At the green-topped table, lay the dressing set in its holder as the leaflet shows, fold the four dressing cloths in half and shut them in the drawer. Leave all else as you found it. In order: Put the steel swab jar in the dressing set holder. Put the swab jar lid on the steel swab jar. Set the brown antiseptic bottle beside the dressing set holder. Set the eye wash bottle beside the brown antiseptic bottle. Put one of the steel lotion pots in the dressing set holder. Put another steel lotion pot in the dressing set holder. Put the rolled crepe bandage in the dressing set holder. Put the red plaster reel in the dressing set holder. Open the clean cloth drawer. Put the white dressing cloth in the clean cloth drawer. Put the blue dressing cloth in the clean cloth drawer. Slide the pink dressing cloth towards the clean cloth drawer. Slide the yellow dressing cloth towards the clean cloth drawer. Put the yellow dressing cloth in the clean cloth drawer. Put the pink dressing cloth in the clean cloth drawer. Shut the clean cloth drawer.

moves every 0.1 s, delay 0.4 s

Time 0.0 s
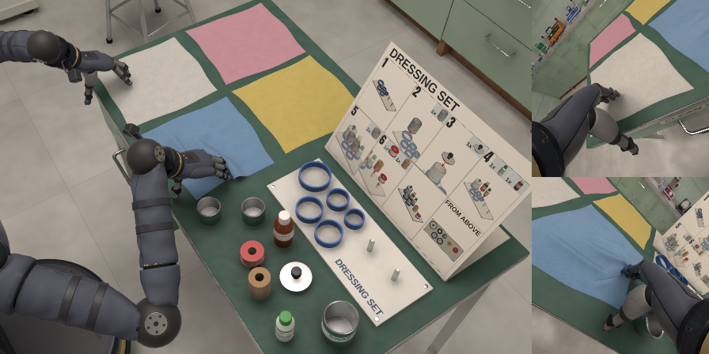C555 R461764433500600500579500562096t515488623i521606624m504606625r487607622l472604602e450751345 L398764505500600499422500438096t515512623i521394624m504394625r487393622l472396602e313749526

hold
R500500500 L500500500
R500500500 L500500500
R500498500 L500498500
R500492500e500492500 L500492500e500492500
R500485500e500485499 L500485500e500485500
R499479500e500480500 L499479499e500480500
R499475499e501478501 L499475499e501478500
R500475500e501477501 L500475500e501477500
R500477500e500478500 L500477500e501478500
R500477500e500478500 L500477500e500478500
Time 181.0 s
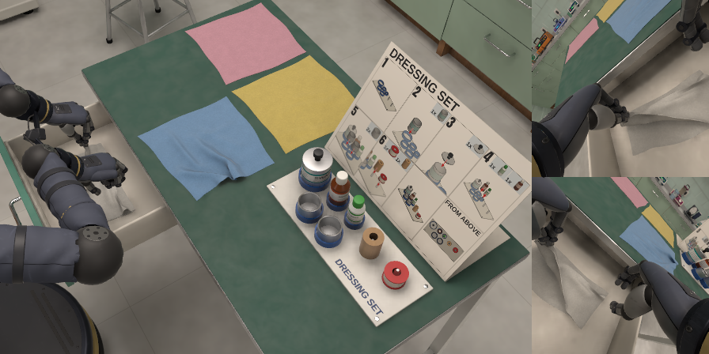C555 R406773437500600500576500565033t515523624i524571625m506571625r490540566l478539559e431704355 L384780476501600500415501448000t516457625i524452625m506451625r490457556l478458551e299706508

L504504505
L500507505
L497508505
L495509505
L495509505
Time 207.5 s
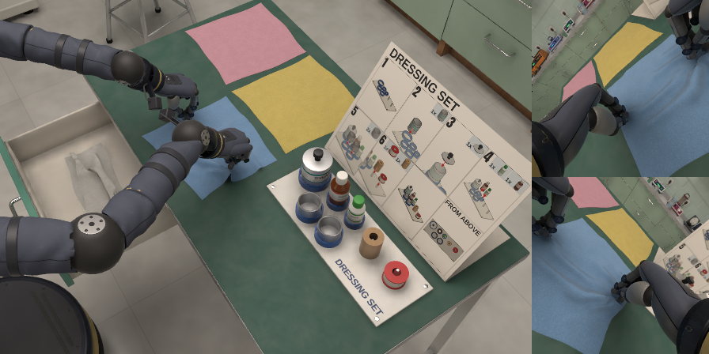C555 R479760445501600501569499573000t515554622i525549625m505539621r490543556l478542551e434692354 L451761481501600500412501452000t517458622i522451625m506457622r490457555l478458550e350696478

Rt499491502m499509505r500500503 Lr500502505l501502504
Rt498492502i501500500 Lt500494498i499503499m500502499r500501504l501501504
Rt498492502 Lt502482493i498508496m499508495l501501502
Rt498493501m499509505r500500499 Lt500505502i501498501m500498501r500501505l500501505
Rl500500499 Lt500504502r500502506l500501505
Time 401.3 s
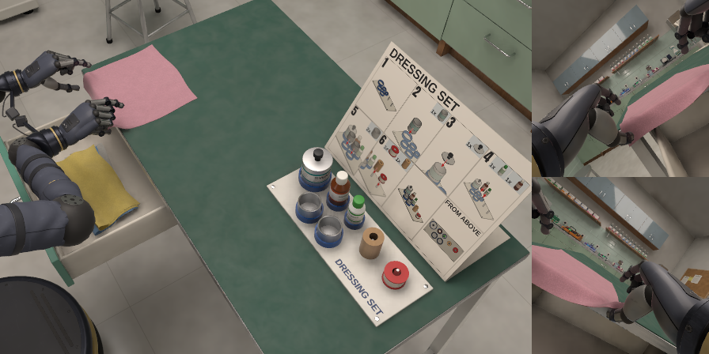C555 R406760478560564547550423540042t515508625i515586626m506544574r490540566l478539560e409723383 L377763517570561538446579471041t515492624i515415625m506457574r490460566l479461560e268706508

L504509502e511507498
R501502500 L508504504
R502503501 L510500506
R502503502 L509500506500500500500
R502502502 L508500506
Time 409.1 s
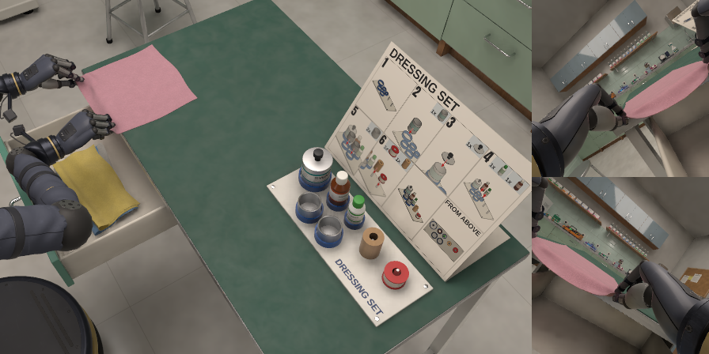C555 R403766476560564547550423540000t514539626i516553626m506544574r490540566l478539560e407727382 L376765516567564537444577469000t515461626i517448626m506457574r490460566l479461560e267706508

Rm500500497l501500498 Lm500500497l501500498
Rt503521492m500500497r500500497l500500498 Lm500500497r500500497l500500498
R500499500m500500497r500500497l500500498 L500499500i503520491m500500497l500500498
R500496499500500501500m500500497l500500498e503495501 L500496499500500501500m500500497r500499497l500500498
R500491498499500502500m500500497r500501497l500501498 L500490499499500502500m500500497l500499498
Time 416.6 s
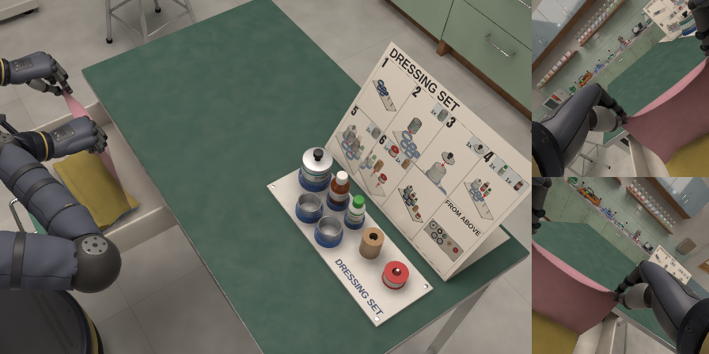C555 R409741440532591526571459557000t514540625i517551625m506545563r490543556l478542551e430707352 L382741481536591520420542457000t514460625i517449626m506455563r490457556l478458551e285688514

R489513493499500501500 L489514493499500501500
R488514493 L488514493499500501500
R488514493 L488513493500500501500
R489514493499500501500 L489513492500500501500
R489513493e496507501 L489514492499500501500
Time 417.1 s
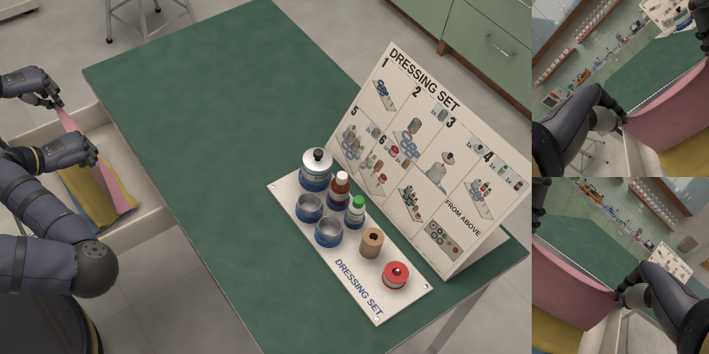C555 R403748436531592525571460557000t514540625i517551625m506545563r490543556l478542551e428711352 L375748477535592519419540456000t514460625i517449626m506455563r490457556l478458551e284692513

R489513492e496507502 L489514492499500501500
R489513492500500501500 L488513493e499506498
R488514493499500501500 L488513492500500501500
R488514493499500501500 L489513492
R488514493 L489514493499500501500
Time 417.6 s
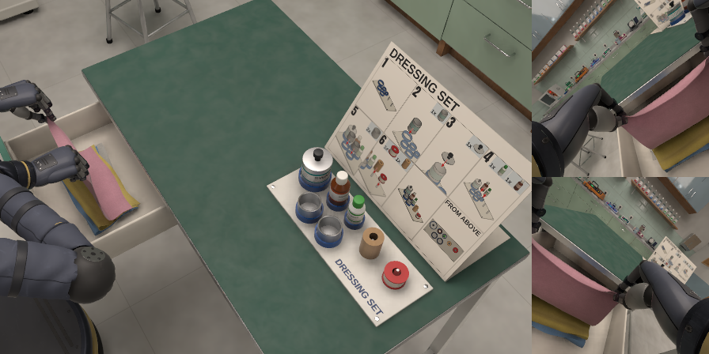C555 R397756432530592524572462558000t514540625i517551625m506545563r490543556l478542551e425717352 L369756473533593518419538456000t514460625i517449626m506455563r490457556l478458551e282697512

R489513493 L489514493499500501500
R489513492499501501500 L489514493
R489514492 L489513493500500501500
R489513494500500501500e495507501 L489512493
R491511494 L491511494499500501500
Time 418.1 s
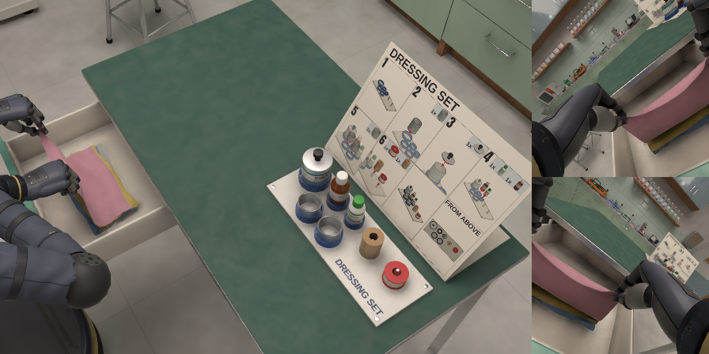C555 R390763428529593523572463558000t514540625i517551625m506545563r490543556l478542551e422722352 L363763469532593517418536455000t514460625i517449626m506455563r490457556l478458551e280701511

R494508496499500501500 L493508496
R496505497 L495505497
R498502498
L500501500
R500500500
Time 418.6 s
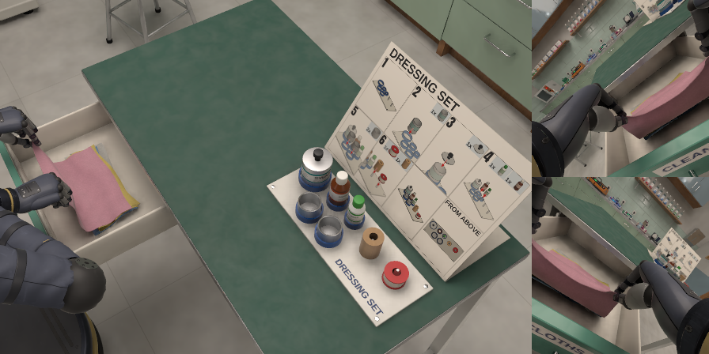C555 R385770424527594522573465558000t514540625i517551625m506545563r490543556l478542551e419726352 L358770465531594516418535455000t514460625i517449626m506455563r490457556l478458551e279706509

L500500500
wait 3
R502501501499500501500 L502501501500500502500
R505502503498500502500 L504502503499500503500e507495502
R510504506497500504500 L508504505497500504500
R513505508496500506500 L511506507496500506500
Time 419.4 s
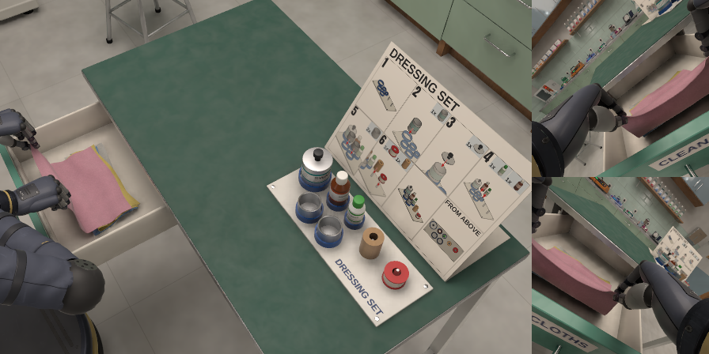C555 R384771423527594521574466558000t514540625i517551625m506545563r490543556l478542551e418728352 L357771465530594516418535455000t514460625i517449626m506455563r490457556l478458551e278707509

R514506509496500507500 L513506507496500507500
R515506510495500507500e507489499 L513506508496500508500
R515506510495500507500e508488501 L513507508496500508500
R515506510495500507500 L513507509496500508500
R515507509495500507500 L513508508496500508500
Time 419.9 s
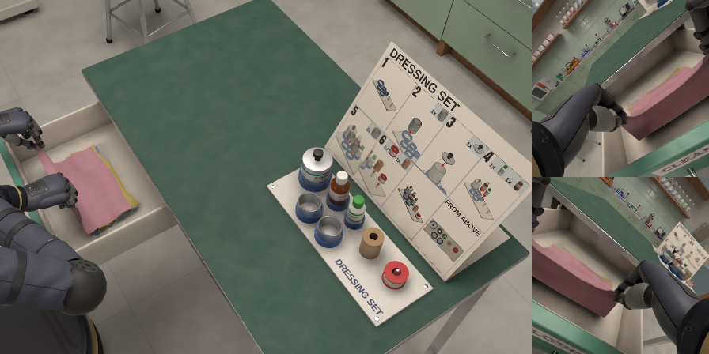C555 R388773426521596517575473560000t514540625i517551626m506545563r490543556l478542551e420726351 L359773467524596513416527454000t514459625i517448626m506455563r490457556l478458551e281705510

R514508509495500507500 L513508508497500507500
R513510508495500506500 L512510508497500507500
R512510508495499506500 L512511507496500508500e517493500
R512510508495499507500 L512511508496500508500
R512510508495500507500 L512510508496500508500
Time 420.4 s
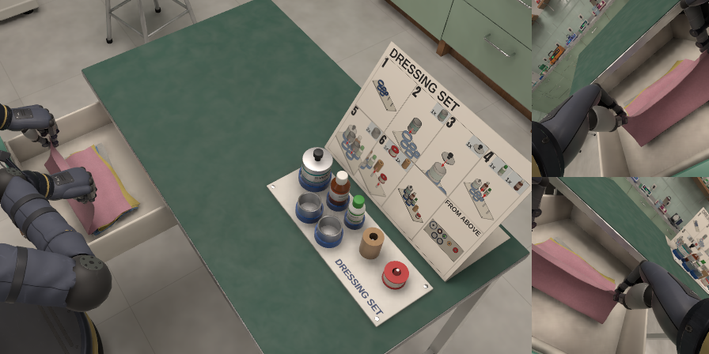C555 R395776431509599507578489562000t514541625i517551626m506545563r490543556l478542551e423721350 L366777471510599505413511452000t514459625i517448626m506455563r490457556l478458551e288701511

R511511507495500507500 L511511507496500508500
R510510507495500506500 L510511506496500507500
R509509506495500506500 L508510505496500507500
R508509505496500506500 L507509505496500508500
R508509504496500505500e501496506 L507510504496500508500
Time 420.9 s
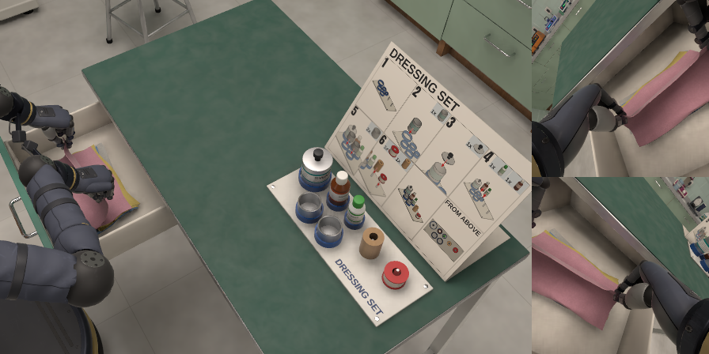C555 R401782435496600497578505562000t514541625i517551626m506545563r490543556l478542551e424718352 L372783475495600498412495452000t514459625i517448626m506455563r490457556l478458551e296698511

R507508504496500505500 L506510504496500507500
R506507504497500504500 L505508504497500506500
R504506504498500503500 L505506503498500505500
R504504502498500503500 L504504502498500504500
R503503501 L503503502498500503500e508497498
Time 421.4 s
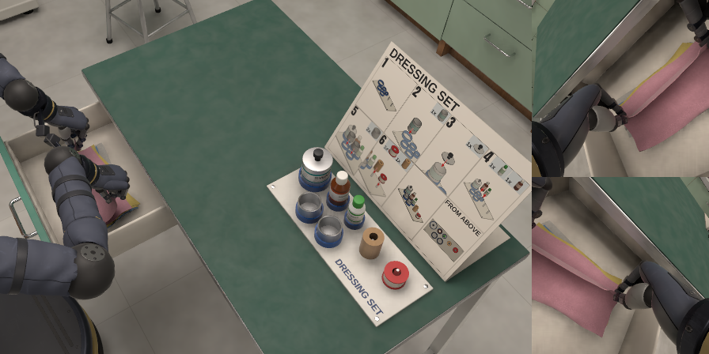C555 R406788438485598488577519561000t514541625i517551626m506545563r490543556l478542551e425717355 L376788478481598490414479453000t514459625i517448626m506455563r490457556l478458551e304697510

R502502501499500501500 L503503502499500502500
R501502501
hold
hold
hold
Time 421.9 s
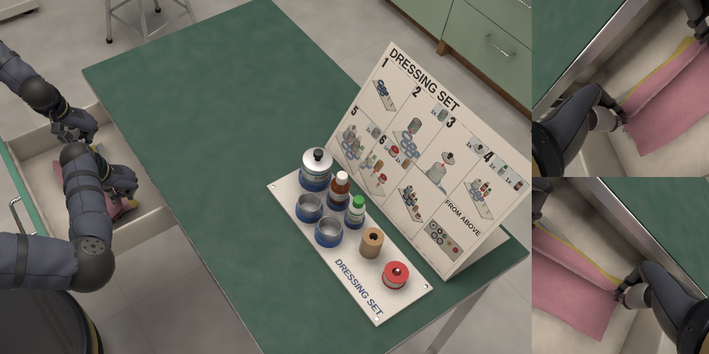C555 R408790439479596484575526560000t514541625i517551626m506545563r490543556l478542551e424717357 L378792479473595485417469455000t514459625i517448626m506455563r490457556l478458551e309697508

hold
R501500500 L501500500
L501501501
R502500501 L502501501
R502500501501500499500 L502500501
R502500501 L502500501
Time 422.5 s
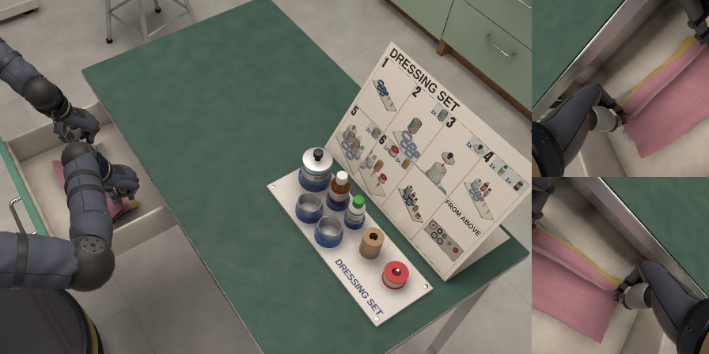C555 R408791440479596483575527560000t514541625i517551626m506545563r490543556l478542551e424717358 L379792479472595485417468455000t514459625i517448626m506455563r490457556l478458551e310697508

L502500501
L501500501
hold
R500500500
hold
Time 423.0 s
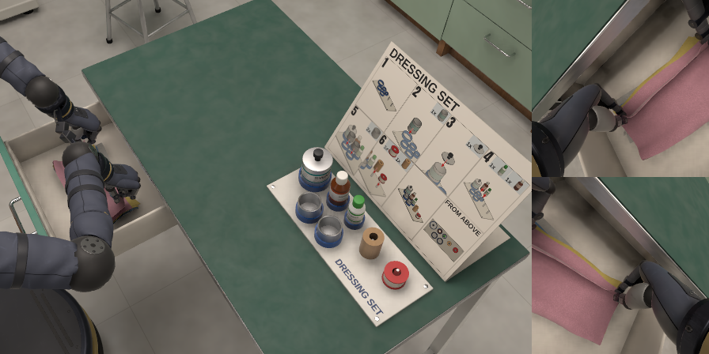C555 R409791440480597484575526560000t514541625i517551626m506545563r490543556l478542551e424717358 L380792480472595485417468455000t514459625i517448626m506455563r490457556l478458551e310697508

Rt503520492
R500500500500500499500t502510495i502491496m500499502r500499502l500499501 Lt502489496i502511496m500500502r500501502l500501501
R500500500501500499500t501492499i499510501m500499506r500499504l501498505 L501499500500500499500t501508499i499492500m500501507r500502507l501501503
R501499501501500498500t501479500i498521501m500499510r500498508l501497506 L501499500501500498500t501518499i498480500m500501507r500502506l501503506
R501498501502500498500t501478500i498523499m500499509r500499505l501499507 L501499500502500497500t500523499i497477500m500500506l501502507
R501498501502500498500i499517499m500498504 L501499501502500497500t500518499i498482499r500500502
R501499500502500498500t500494500i500507499m500500502r500500502 L501498501501500497500t500508500i499493499m500500502r500500502
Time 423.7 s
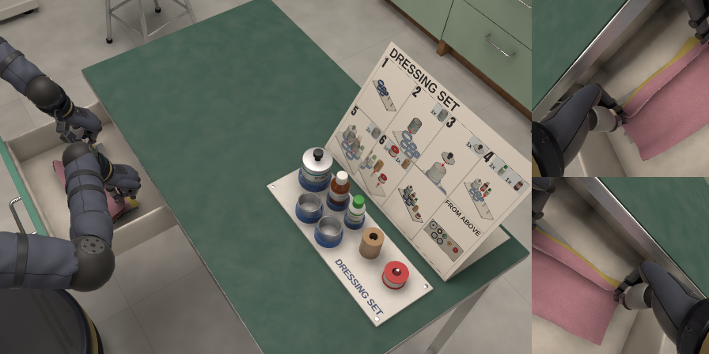C555 R409791440480597484576525560000t514540624i517552626m506545564r490542557l478541551e424717358 L380792480472595485417468455000t514459625i517448626m506455564r490458557l478459551e311697508

R501499500502500497500i500501500 L501498500501500497500m500500502r500500502
R501499500502500497500r500500502l500500501 L501499501502500496500m500501503r500500502l500500501
R501499501502500498500r500500502 L501499501502500496500t500499500r500500502
R501499501502500498500 L501498501502500497500
R501499501502500497500 L501499500502500497500
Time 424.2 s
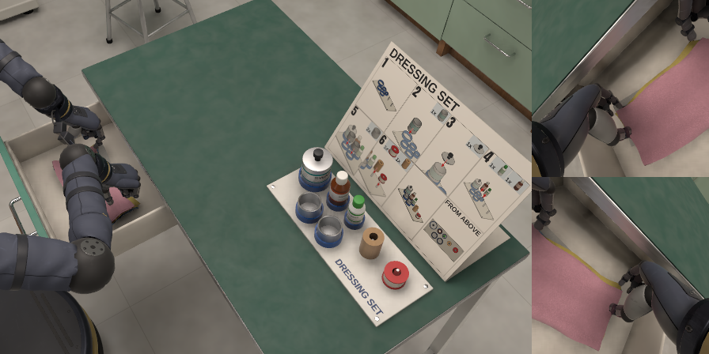C555 R410791441484598487576520561025t515519624i515575625m507543573r490541563l479539559e424718357 L381792481477596487415474454026t515482624i515425625m506456571r490460563l479461559e309697508

R501499500 L501499500502500497500
R501499500502500498500 L501499501502500497500
R502499500502500497500 L501499501501500497500
R501500500 L501499500501500497500
R500499501501500499500
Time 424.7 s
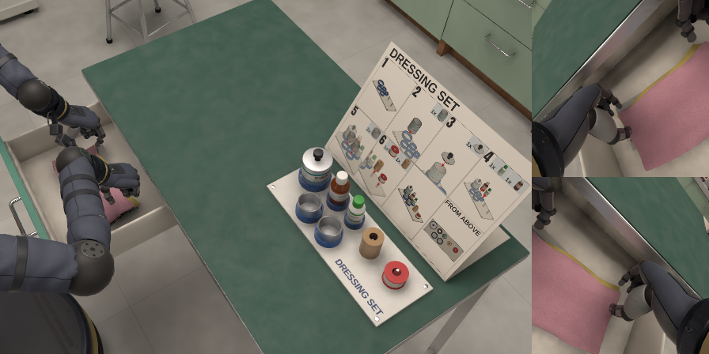C555 R411790441489599491577514562025t515519625i515574625m507543574r490541566l479539560e424718356 L382791481483598491414481453025t515481624i515425625m507457574r490460566l479461560e307698508

hold
L500500501
hold
hold
R499497499500500499500t500496500i500504500 L499496499501500499500
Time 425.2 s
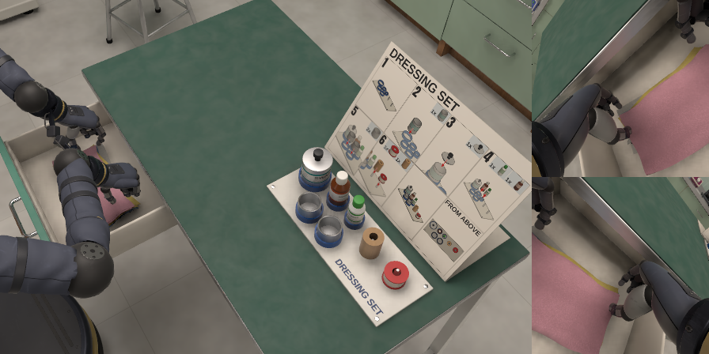C555 R411790442492599493578510562025t515519625i515574625m507543574r490541566l479539560e424718355 L382791482487599493413486453025t515481624i515425625m507457574r490460566l479461560e306699509

R498492498501500499500t500488500i500513500 L498492498501500498500
R497486497502500498500t500480500i500520500e504493497 L496485497502500496500
R495480496502500497500t500476499i500524499 L494480496503500495500
R494476494502500496500t500479498i500519498 L493476495503500494500e487491506
R495474493503500496500 L493474494503500493500e486491506
R497472492503500497500i500505499 L492474493504500492500e485493505
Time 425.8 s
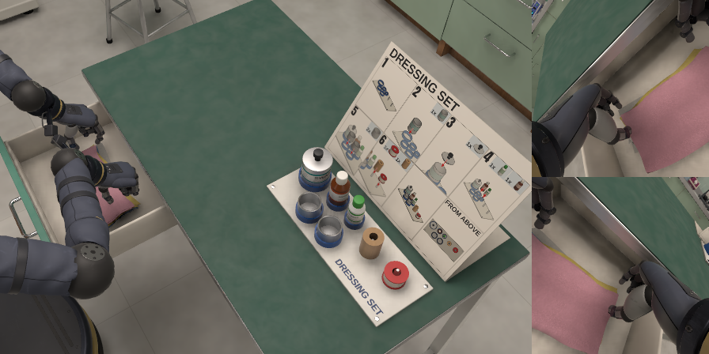C555 R411787441493600495578509562036t515512625i515582625m507543574r490541566l479539560e424718355 L382789481489599494413488452025t515481624i515425625m507457574r490460566l479461560e304699509

R498471491502500498500 L491474493505500491500
R500470491501500498500 L490475492505500491500
R501470490501500497500 L490476491505500491500
R502471489502500497500e507485490 L490478490505500490500
R504472486502500498500 L489479489505501490500
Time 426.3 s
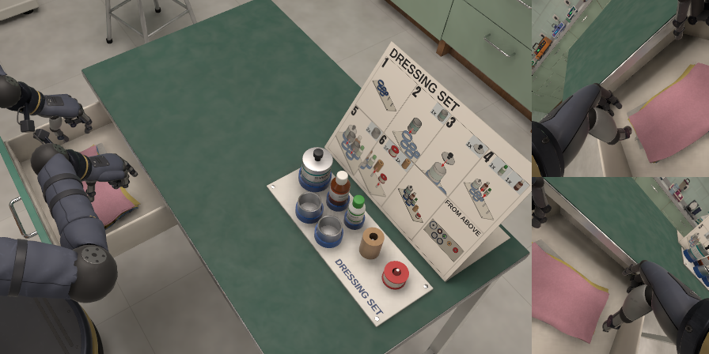C555 R409774438499600500578500562072t515488623i515606623m507543574r490541566l479539560e427714351 L378775479503600502412503452025t515481624i515425625m507457574r490460566l479461560e297695512

R506476481502500498500 L486484487505501490500
R509481476502500497500 L484489484505501489500e491509498
R512486470502500497500 L481495482506501489500
R514489466502500497500 L480499480506501489500
R515490464502500497500 L479502479505501489500
